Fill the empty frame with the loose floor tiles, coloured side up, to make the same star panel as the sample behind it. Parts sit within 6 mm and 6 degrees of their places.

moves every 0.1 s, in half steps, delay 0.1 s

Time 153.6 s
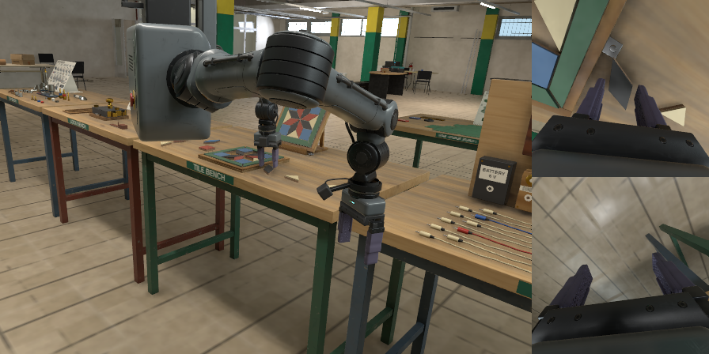C517 R557601453500600500463500593094e514504402 L509606636508600504591494460047e448509670

L502512501
hold
L500502500
hold
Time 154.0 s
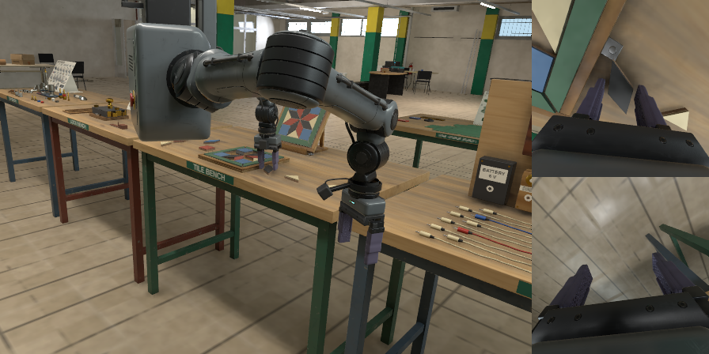C517 R557601453500600500463500593094e514504402 L510608636508600504591494460047e448510670

hold
L500500500500500500460
L500500500500500500460
L500500500500500500460
L500500500500500500460
L500500500500500500490
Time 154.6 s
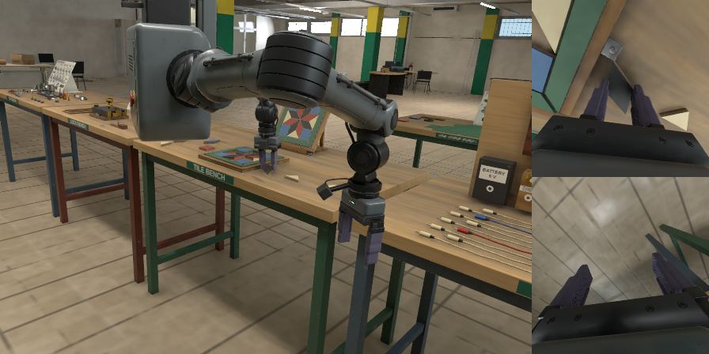C517 R557601453500600500463500593094e514504402 L510608636508600504591494460036e448510670

L500500500500500500490
L500488500500500500490
L500468500
L490460513499494502500
L473468535496484503500
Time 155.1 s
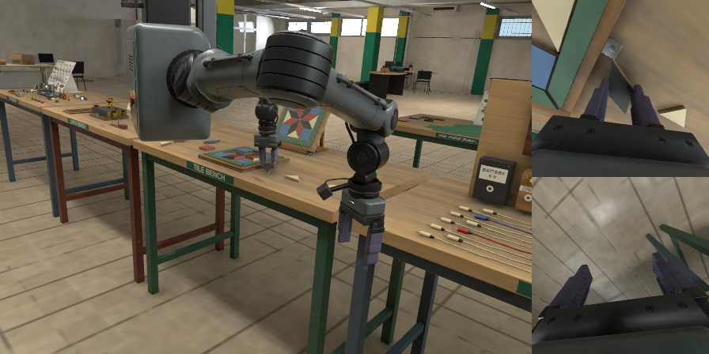C517 R557601453500600500463500593094e514504402 L510605636508600504591494460036e447509670

L456482562495474504500
L437494584494466506500e415506512
L433500591494462506500e413508508
L440502583494464506500
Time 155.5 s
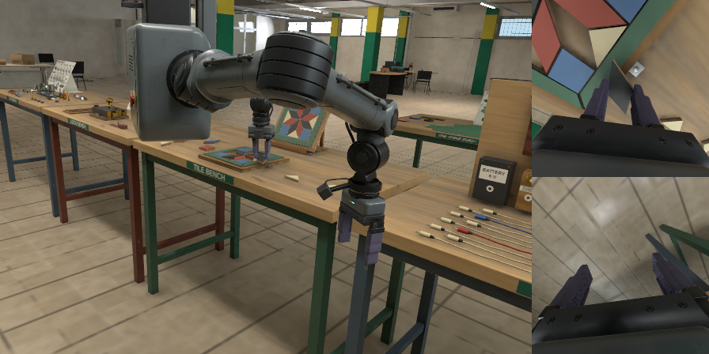C517 R557601453500600500463500593094e514504402 L500601648505600502597496478036e433508673

L452508565496472507500
L467512543497482505500
L481512526501490503500
L491506511
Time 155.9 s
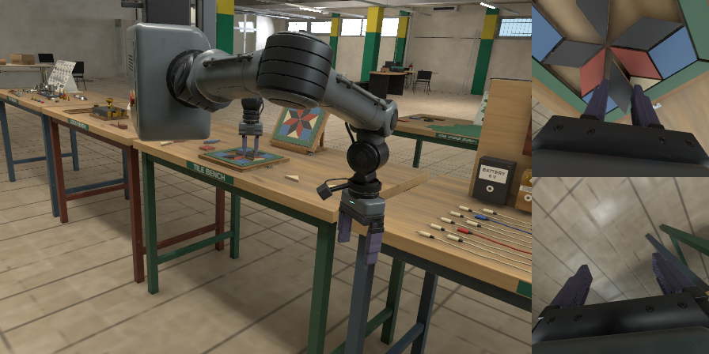C517 R557601453500600500463500593094e514504402 L489602663501600499600499499036e420511673

L499500502500498500500
hold
hold
L500500500
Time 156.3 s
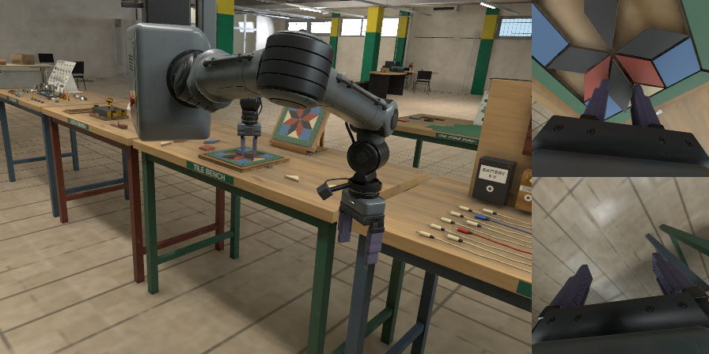C517 R557601453500600500463500593094e514504402 L488603664500600499600500501036e420512673

hold
L500502500500498500500
L502506501
L502510501500498500500
L500512500
L499512502
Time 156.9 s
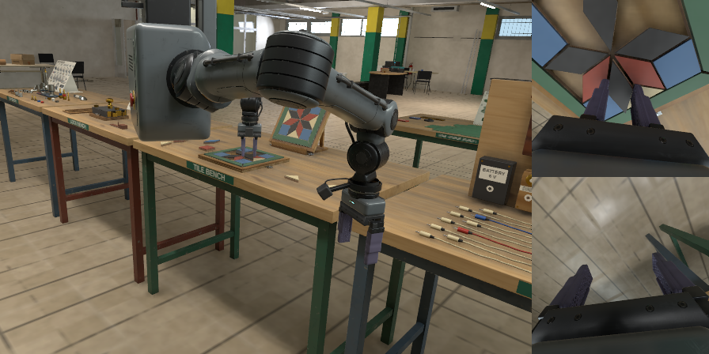C517 R557601453500600500463500593094e514504402 L489604664500600499600500503036e420512673

L499508502
hold
L500500500
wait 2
L500500500500500500514
hold
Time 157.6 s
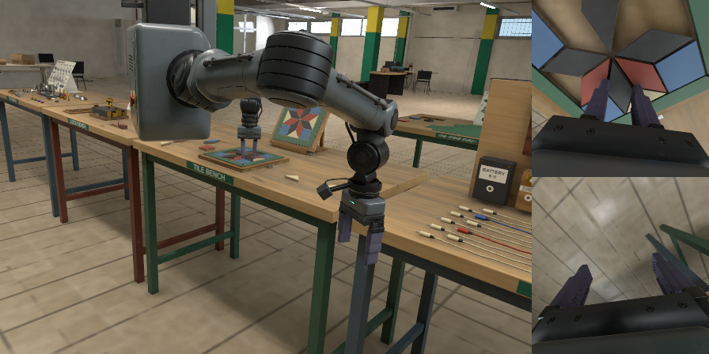C517 R557601453500600500463500593094e514504402 L488606664500600499600500503036e420512673

hold
hold
hold
hold
hold
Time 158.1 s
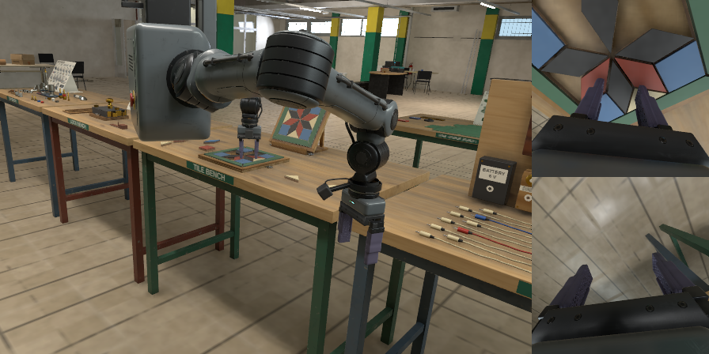C517 R557601453500600500463500593094e514504402 L488606664500600499600500503050e420512673

hold
L500494500
L500484500
L510482490500502500500
L529490468500506500500
L555496444500510500500
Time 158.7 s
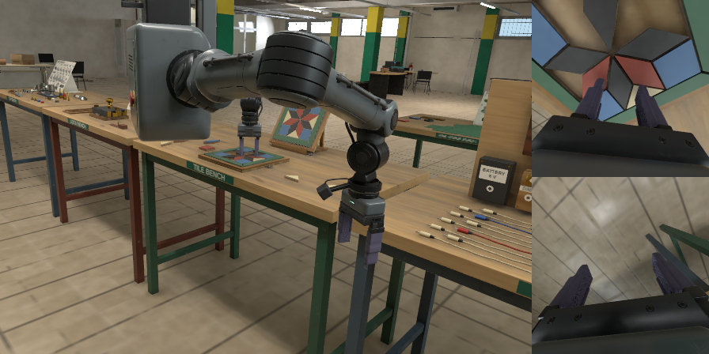C517 R557601453500600500463500593094e514504402 L489603664500600499600500502050e421512673

L575498423500514500500e595478494
L586500413500518500500
L588498409500518500500
L586500408500518500500
